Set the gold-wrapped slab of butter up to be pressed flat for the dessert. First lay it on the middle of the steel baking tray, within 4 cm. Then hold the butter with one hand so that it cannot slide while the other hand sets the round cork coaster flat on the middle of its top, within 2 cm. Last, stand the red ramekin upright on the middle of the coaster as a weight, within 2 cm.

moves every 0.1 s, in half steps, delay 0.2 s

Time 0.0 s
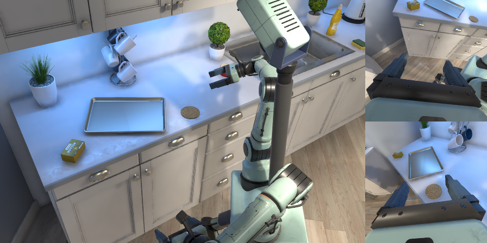C541 R539714570409542501503504600094e589672497 L500721382459558570587503549094e580676390

hold
R500494500e513494501 L500494500
R500480500e533482499 L500480500e501482498
R497460500e548466499 L497460500e501464498
R497444500e552454501 L497444500e501452498
R496436502e545450500 L494436500e500446500
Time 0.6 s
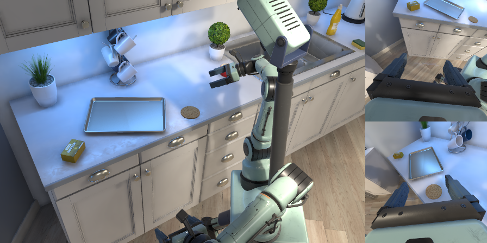C541 R539712570409542501502504600094e591671497 L500719382459558570587503549094e580675390

R497440500500500500500e534450500 L497440500e499444502
R499444502e526450501 L497444500e499444502
R500450500e520450501 L500450500e497444503
R500458500e519452503 L500458500e496444505
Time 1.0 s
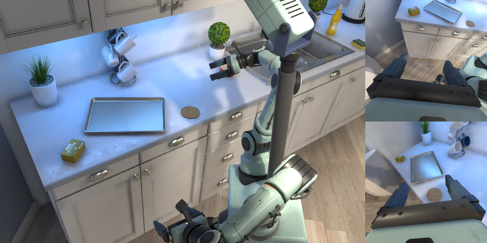C541 R538701570409542500502504600094e599663497 L500708382459558570587503549094e580666390

R503474500e516462503 L503474500e496452505
Re514478502
R504500498 L506500500
L506502500
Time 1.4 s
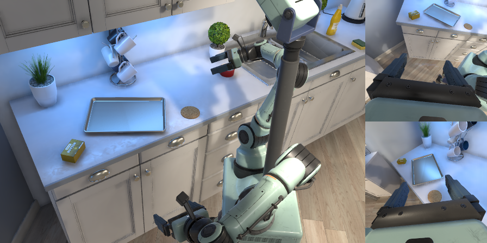C541 R538694570409542501502504600094e602655497 L500701382459558570587503549094e580657391

hold
hold
hold
R471510485500500500460
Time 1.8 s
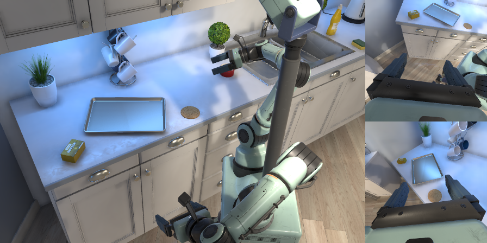C541 R539695570409542501502504600094e603654497 L501701382459558570587503549094e580655391

R449520467500500500460
R423532446500498500460
R409536437502498501460
R399540431502498501460
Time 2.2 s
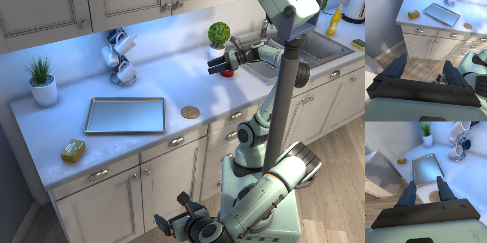C541 R534697567409542500502504600043e603654496 L501701382459558570587503549094e580655391

R397542429502500501486
R397542429500500500500
R397542429
R396542431500498500500
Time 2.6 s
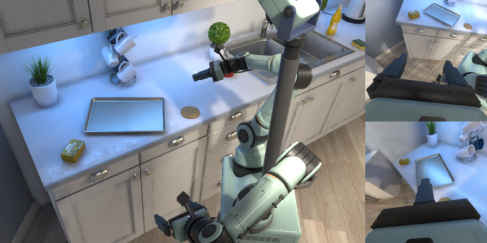C541 R516704555409542500501503600000e604655493 L500701382459558570587503549094e580655391

R394542429502498501500
R396542431e471492554
R396542428e453490557
R397542429500498500500e433488553
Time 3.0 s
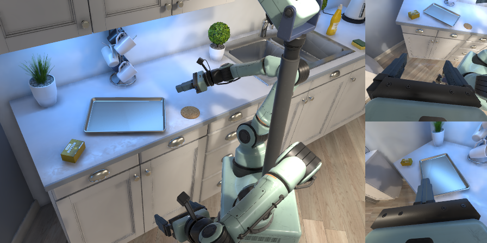C541 R496712541409542499500503600000e602654501 L500701382459558570587503549094e580655391

R399542428
R397542432
R402540433502500501500
R418532445
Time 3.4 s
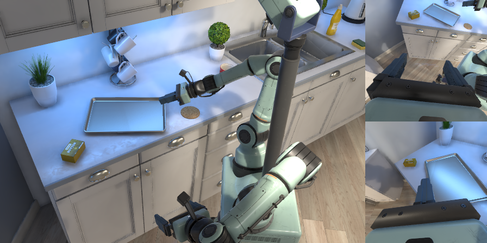C541 R478720529409542498499503600000e589652510 L500701382459558570587503549094e580655391

R439524460
R453516472
R459514477
R460512476502498501500e459508517
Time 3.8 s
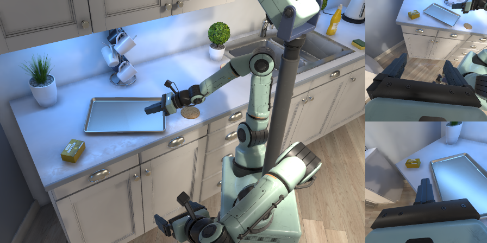C541 R467725521409542499500502600000e578652513 L500701382459558570587503549094e580655391

R460514473e453506496
R455514469e445504468
R452518466e437504445
R449522464e433508434
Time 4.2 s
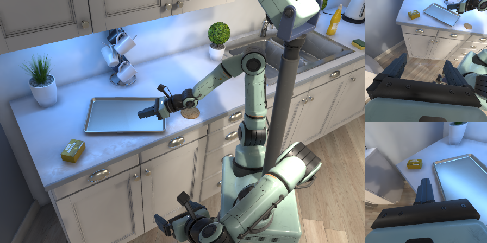C541 R459728516409541499499501600000e568653514 L500701382459558570587503549094e580655391

R440526459e425516416
R424532447500498500500e411530389
R408538436e400548368
R400544429e401566364
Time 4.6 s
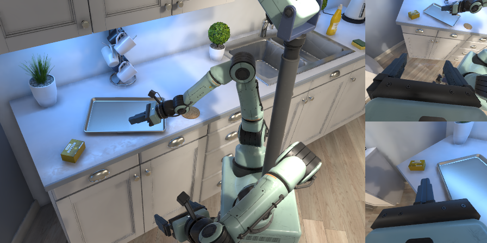C541 R450731510409541499499501600000e559654504 L500701382459558570587503549094e580655391

R396544428500498500500e410580372
R397544429e419590382
R399542431502498501500e427598395
R402538430e437600408
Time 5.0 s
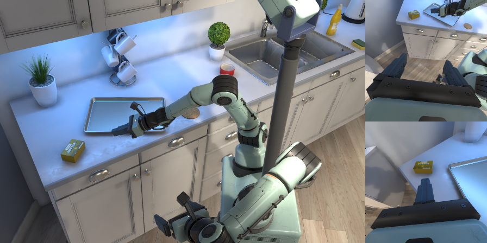C541 R430740497409542497498501600000e538669477 L500701382459558570587503549094e580655391

R408534436e446598424
R418528445e456588444
R435522456e465566467
R454514468502498501500e475544486
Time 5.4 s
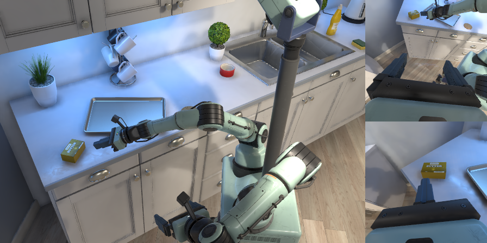C541 R415746486409542497497501600000e530682465 L500701382459558570587503549094e580655391

R469506478e484524497
Re493512499
hold
R500498500
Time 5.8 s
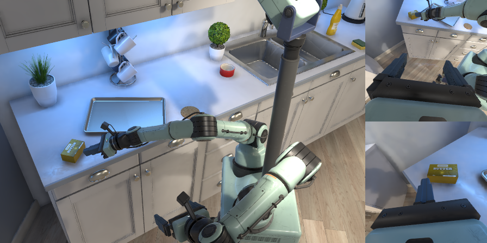C541 R407750481409542496496500600000e524692461 L500701382459558570587503549094e580655391

hold
hold
R520488517
R541474535500500497500
R565456556500500494500
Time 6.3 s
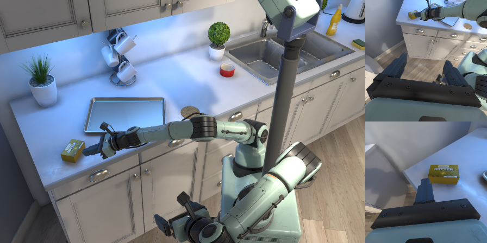C541 R407749481409541497496500600000e524692461 L500701382459558570587503549094e580655391

R575448566499500492500
R583446572501500490500
R586446575501500490500e563406568
R588444576501500490500e569408579
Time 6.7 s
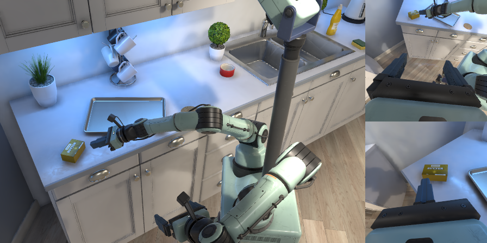C541 R418742490410544496496500600000e532678467 L500701382459558570587503549094e580655391

R588444576501500490500e576414590
R588444576501500490500e583420599
R589444575501500490500e593428613
R589442577499500492500e606436634
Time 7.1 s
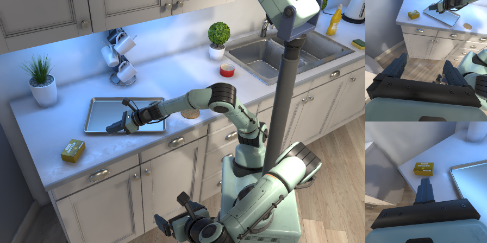C541 R433732503413549497496500600000e545663481 L500701382459558570587503549094e580655391

R588444576499500492500e612450645
R582450574501500493500e603468613
R576454568502500491500e579482537
R568458562502500491500e553490467
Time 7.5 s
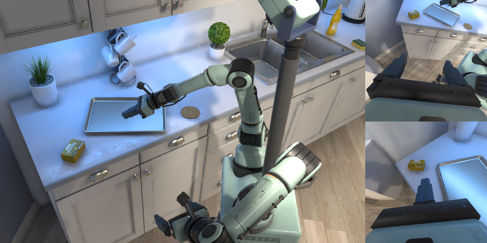C541 R449722516416554496496501600000e564653504 L500701382459558570587503549094e580655391

R563458555501500493500e534494437
R554464544500500494500e522498445
R542472537501500496500e514500462
R524482524
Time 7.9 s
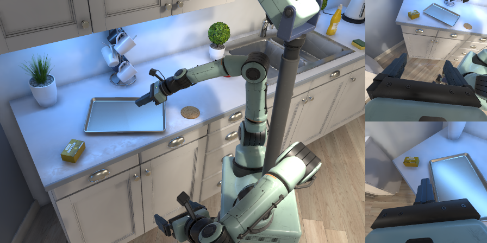C541 R461715526418557496496500600000e571652498 L500701382459558570587503549094e580655391

R511490512
R503496503
hold
hold
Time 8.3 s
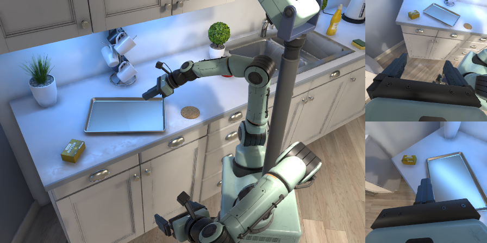C541 R465712530419559496495500600000e572652495 L500701382459558570587503549094e580655391

hold
R500498500
R496494502499500502500
R492488503499502504500e506498518
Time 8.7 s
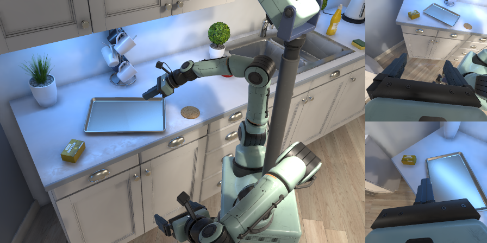C541 R465712530419559497496500600000e573652495 L500701382459558570587503549094e580655391

R486482507496502507500e512498535
R481476510496502510500e515498550
R476472516495500512500e514500563
R469468518495500515500e512502574
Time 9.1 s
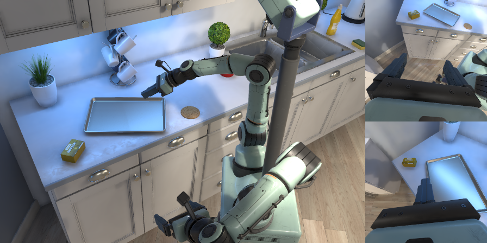C541 R463710531417556496496501600000e574652500 L500701382459558570587503549094e580655391

R462472520494502513500e507506586
R452478519493504515500e498512597
R442488518491504513500e486520604
R433498513491504513500e472528605
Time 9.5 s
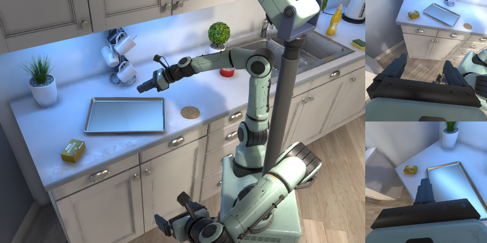C541 R457705535413549495497504600000e576653514 L500701382459558570587503549094e580655391

R424514505490504512500
R415528495489504509500
R406544480492504506500
R401556462495504503500e404560565
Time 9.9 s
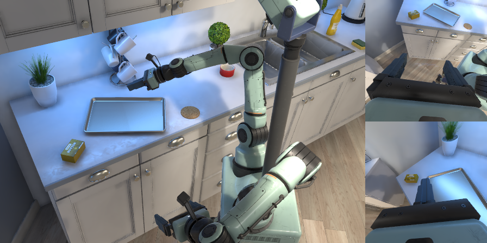C541 R445706536409542495499510599000e569658532 L500701382459558570587503549094e580655391

R398568443e393562544
R401578425e384566524
R407584409e383568507
R416590395504500498500
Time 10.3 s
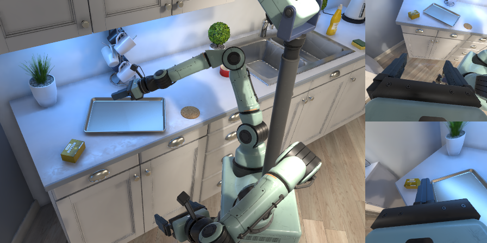C541 R429716529409541495500513599000e556666541 L500701382459558570587503549094e580655391

R428588385507500498500
R440584377510498498500e396562458
R452578379510498501500e408556447
R463572383511496502500e422550440
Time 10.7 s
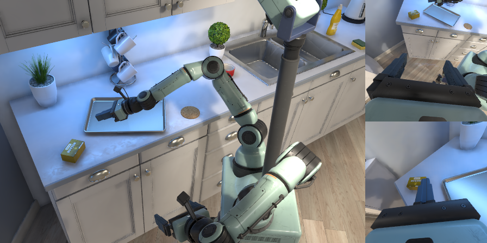C541 R415732511409542496500510599000e535678540 L500701382459558570587503549094e580655391

R474562393510496504500e436544442
R483552406510496504500
R489540424509496502500
R493530444
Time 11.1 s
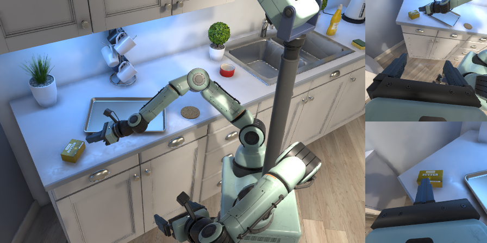C541 R408744491409541497498504600000e521688530 L500701382459558570587503549094e580655391

R496518465504498501500
R499508483
hold
hold
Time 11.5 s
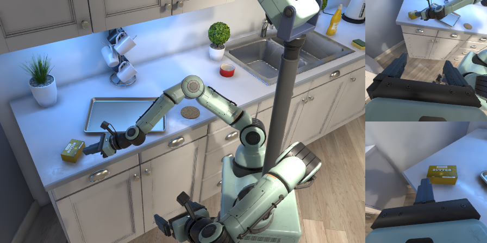C541 R407749481409541497497500600000e515692524 L500701382459558570587503549094e580655391

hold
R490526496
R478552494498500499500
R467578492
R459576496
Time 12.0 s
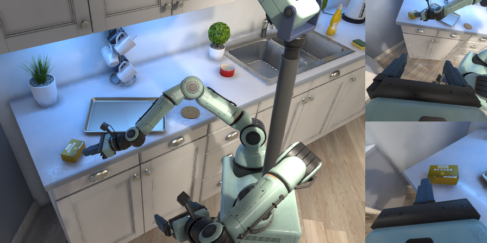C541 R406751480409540497496500600000e514693523 L501701382459558570587503549094e580655391

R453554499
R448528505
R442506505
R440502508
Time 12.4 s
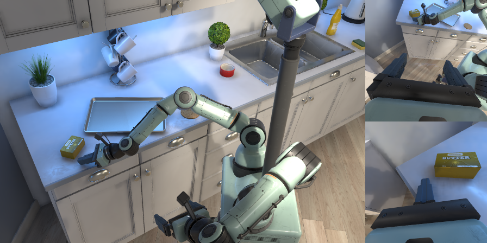C541 R399763480409541497497500600000e508705521 L500701382459558570587503549094e580655391

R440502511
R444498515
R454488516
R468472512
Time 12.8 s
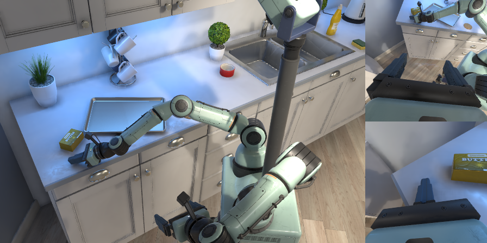C541 R387764482409541497497500600000e504712513 L500701382459558570587503549094e580655391

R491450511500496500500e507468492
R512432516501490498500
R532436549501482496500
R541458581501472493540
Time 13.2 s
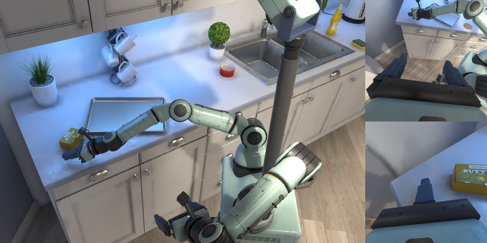C541 R384758484409541495495500600000e504713510 L500701382459558570587503549094e580655391

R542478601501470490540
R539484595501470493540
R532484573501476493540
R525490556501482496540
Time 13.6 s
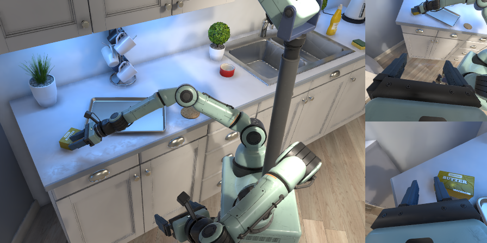C541 R391750498413545480478500597052e511697520 L500701382459558570587503549094e580655391

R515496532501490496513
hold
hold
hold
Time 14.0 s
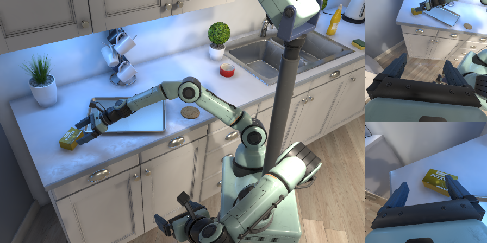C541 R394749506416547474470500595094e513694522 L500701382459558570587503549094e580655391

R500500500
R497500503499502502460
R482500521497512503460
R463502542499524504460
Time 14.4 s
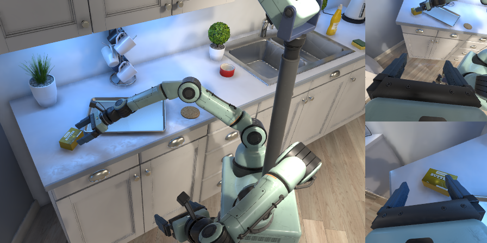C541 R394749506416547474470500595089e513694521 L500701382459558570587503549094e580655391

R446506559499534507460
R439508567501540508467
R441508571501542508500
R445504566501540508500
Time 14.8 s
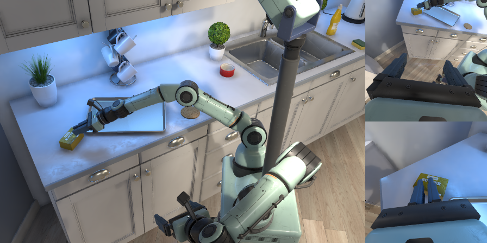C541 R387750515411544488487500599000e510700519 L500701382459558570587503549094e580655391

R453500554499532507500
R460498540499526507500
R474498520
R488498508500508503500
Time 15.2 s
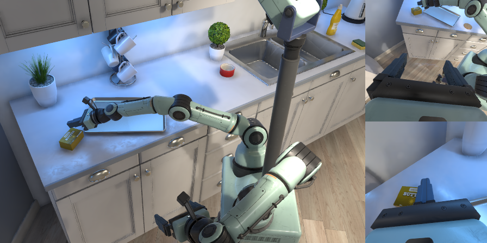C541 R379751525409541506506500600000e505708510 L500701382459558570587503549094e580655391

hold
hold
hold
R498502499
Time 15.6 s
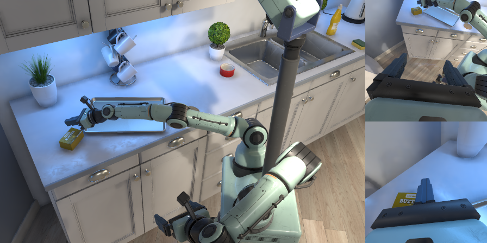C541 R376750527409539510511501599000e503716505 L500701382459558570587503549094e580655391

R497504500
R494508500
R493510502
R493512502
R493512502
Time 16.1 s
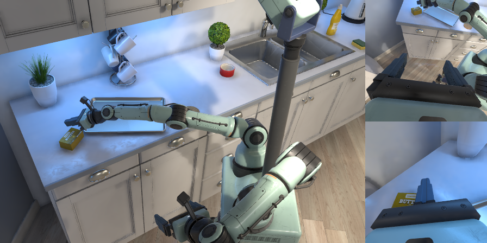C541 R376751527409539510511501599000e502717505 L500701382459558570587503549094e580655391

R493514502
R494514500
R496514499
R499512502
